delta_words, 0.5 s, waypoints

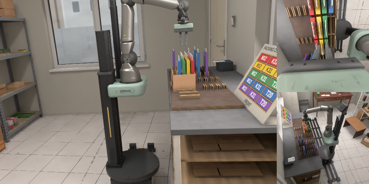R 273 119 1547, 0 100 0, -99 0 10, 16. Base. Camera 1251, -2 25 97, 100 7 0

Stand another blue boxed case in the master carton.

R right 72 down 11 away 189 tipaway 0 B500500500
